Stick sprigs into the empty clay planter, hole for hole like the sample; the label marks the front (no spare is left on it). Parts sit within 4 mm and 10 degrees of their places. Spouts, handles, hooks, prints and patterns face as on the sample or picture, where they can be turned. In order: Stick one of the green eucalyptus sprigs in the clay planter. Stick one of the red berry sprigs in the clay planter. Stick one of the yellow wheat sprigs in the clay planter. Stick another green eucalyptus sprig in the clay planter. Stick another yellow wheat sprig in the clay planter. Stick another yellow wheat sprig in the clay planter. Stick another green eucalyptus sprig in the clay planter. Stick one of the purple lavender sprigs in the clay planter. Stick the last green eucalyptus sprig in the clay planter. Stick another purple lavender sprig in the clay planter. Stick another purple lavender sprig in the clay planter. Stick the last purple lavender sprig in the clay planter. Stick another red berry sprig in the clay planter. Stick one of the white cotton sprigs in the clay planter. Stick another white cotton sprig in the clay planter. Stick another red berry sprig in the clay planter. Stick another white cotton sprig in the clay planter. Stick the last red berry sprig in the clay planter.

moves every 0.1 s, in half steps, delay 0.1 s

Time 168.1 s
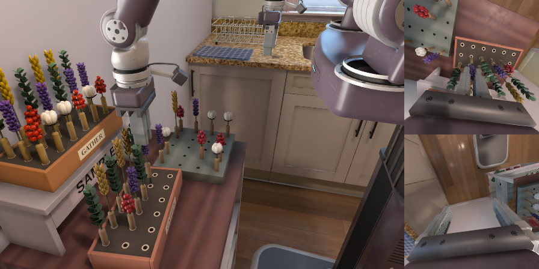C533 R557572490500600500467500405094e578451470 L466585373500600500486500401013e509474366

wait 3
L503498501
hold
L503498501
hold
hold
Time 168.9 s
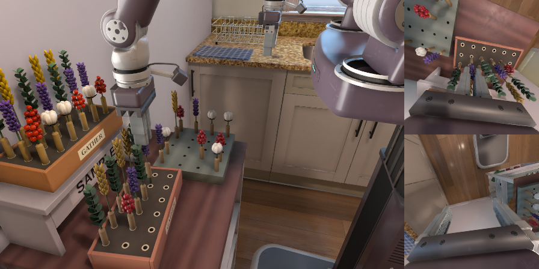C533 R557572490500600500467500405094e578451470 L466585373500600500486500401013e509474366

L502500499
L500504500
L500510500
L502516499
L502520499
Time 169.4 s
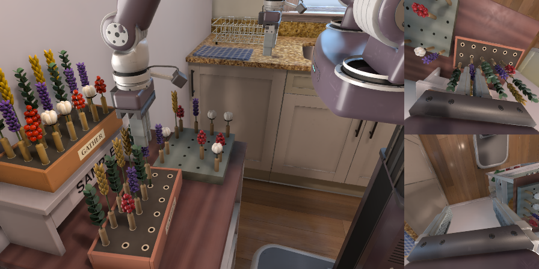C533 R557572490500600500467500405094e578451470 L465587373500600500486500401013e509475366

L502524499
L502522499
L502516499
L502508499
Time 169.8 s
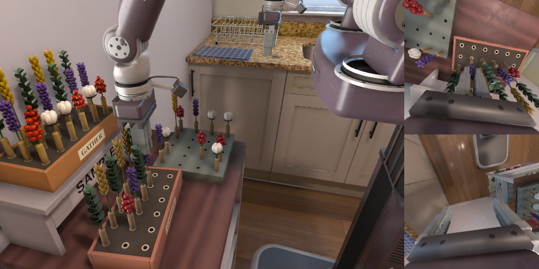C533 R557572490500600500467500405094e578451470 L465592373500600500486500401013e507479367

L504504498
hold
hold
hold
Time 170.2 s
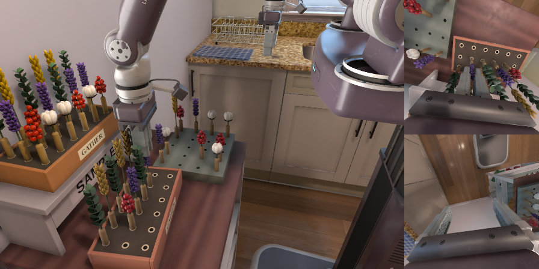C533 R557572490500600499467500405094e578451470 L465593373500600500486500401013e506480367

L502500499500500500513
hold
hold
hold
hold
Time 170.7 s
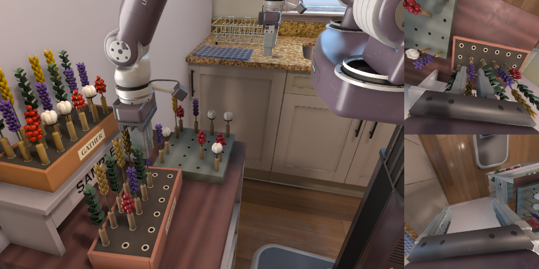C533 R557572490500600499467500405094e578451470 L465593373500600500486500401026e506480367

hold
hold
hold
hold
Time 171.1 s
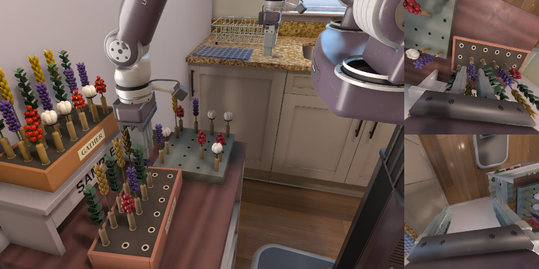C533 R557572490500600500467500405094e578451470 L465593373500600500486500401026e506480367

hold
hold
hold
hold
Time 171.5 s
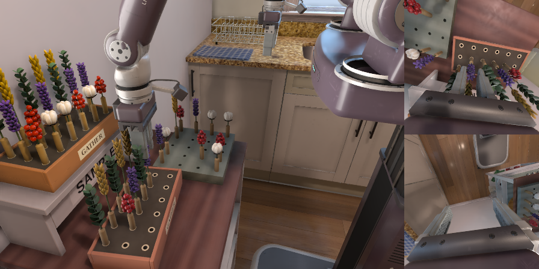C533 R557572490500600500467500405094e578451470 L465593373500600500486500401026e506480367

L503478501
L504456503
L508438514
L517436532500500500506
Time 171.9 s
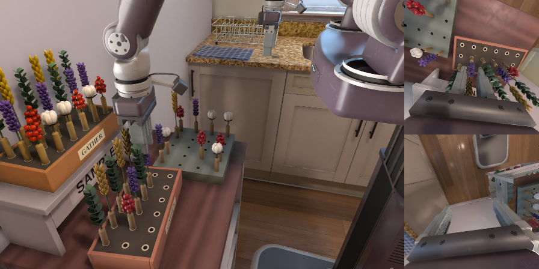C533 R557572490500600500467500405094e578451470 L465589373500600500486500401026e508476367

L526460561
L535490586
L539506597
L540508599
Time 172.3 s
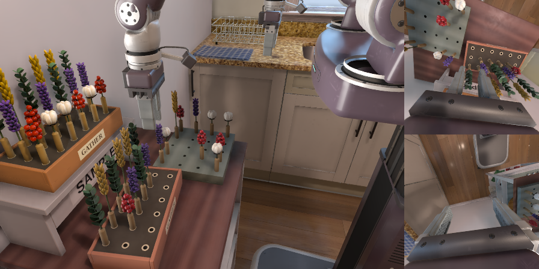C533 R557572490500600500467500405094e578451470 L472581388499600500486500401032e515470377

L541508596
L543506595
L543506595
L541508596
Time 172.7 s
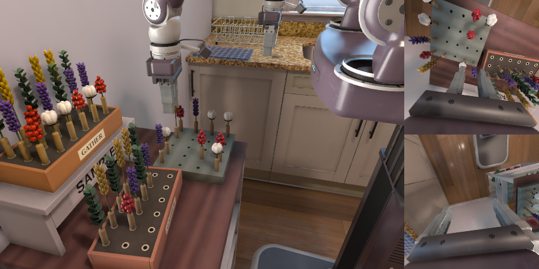C533 R557572491500600500467500405094e578451470 L479582407499600500486500401032e518471386

L541510596500500500500
L539512593
L534512584
L530512572
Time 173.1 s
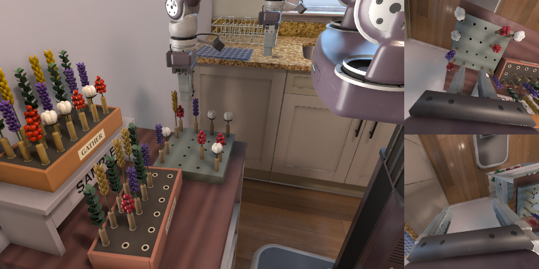C533 R557572491500600500467500405094e578451470 L488584428499600499486499401032e523475399

L522512549
L514510529
L506510511
L501510502
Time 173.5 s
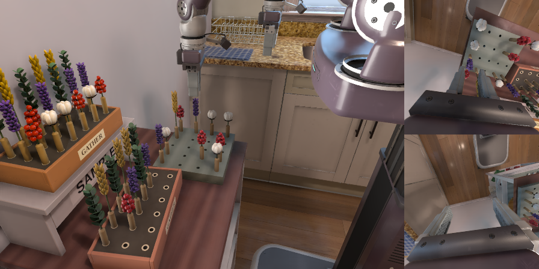C533 R557572491500600499467500405094e578451470 L493587440500600499486499401032e526479406

hold
L501502497
hold
hold
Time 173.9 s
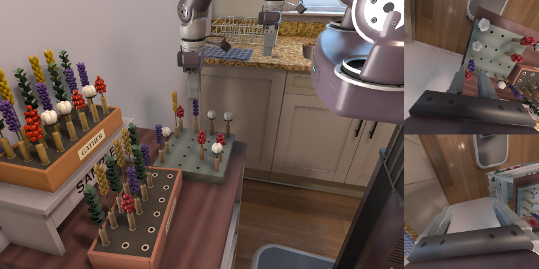C533 R557572491500600499467500405094e578451470 L493589441500600500486500401032e525480406

hold
hold
hold
L500498496
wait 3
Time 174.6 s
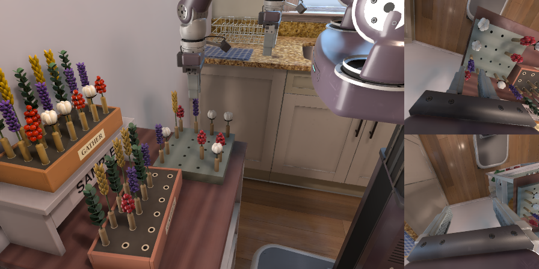C533 R557572491500600499467500405094e578451470 L493589440500600500486500401032e525480406

L503514496
L504532498
L502536499
L501530497
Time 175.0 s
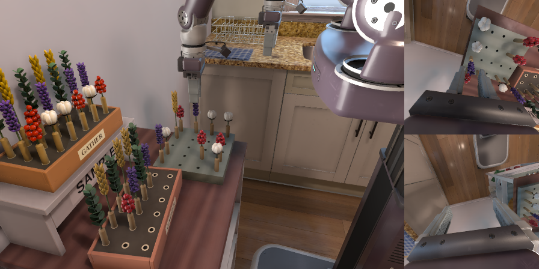C533 R557572491500600499467500405094e578451470 L493594440500600500486500401032e524483407

L503518496
L503508496
hold
hold
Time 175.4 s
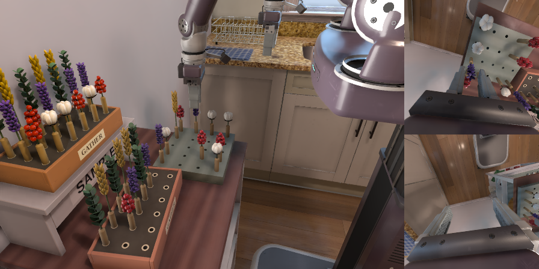C533 R557572491500600499467500405094e578451470 L493597440500600500486500401032e523486408

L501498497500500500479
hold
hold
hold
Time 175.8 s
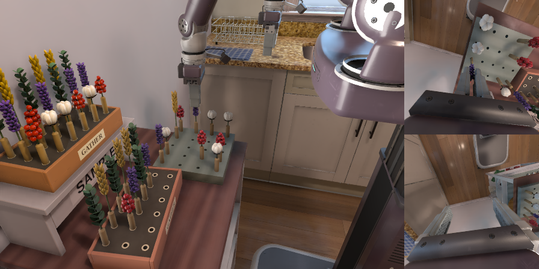C533 R557572491500600499467500405094e578451470 L493597441500600500486500401013e523486408

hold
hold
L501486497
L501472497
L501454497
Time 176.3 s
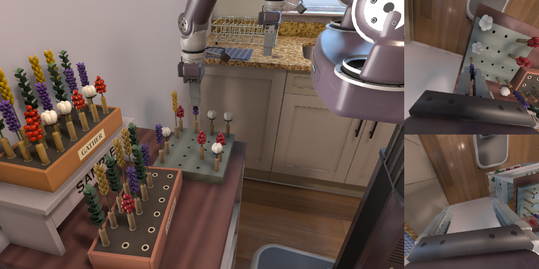C533 R557572491500600499467500405094e578451470 L493595440500600500486500401013e524486408

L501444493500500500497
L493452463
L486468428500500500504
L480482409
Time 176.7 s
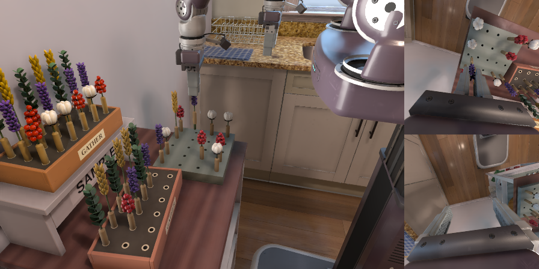C533 R557572491500600499467499405094e578451470 L492586435499600500486500401013e525478404

L474488402499500498508
L470492403
L466494405
L461494407
